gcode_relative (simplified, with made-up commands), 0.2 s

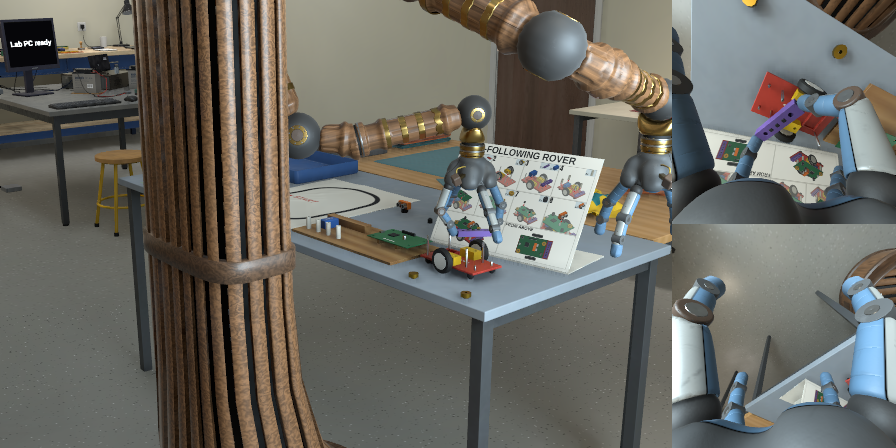R 514 -631 968, 0 0 -100, 0 100 0, 195, tips 0 -110 179, 109 0 179, 0 109 179, -109 0 179. L 486 -177 897, -1 1 -100, -93 37 1, 85, tips 0 39 177, 146 0 157, 0 -66 182, -144 0 159. Base. Camera -1030 -1512 1467, 61 74 -27, 77 -64 -1

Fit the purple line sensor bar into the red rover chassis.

T2 G91 G1 X5.1 Y-23.3 Z-2.5 A0.0 B0.1 C7.8 S70.4
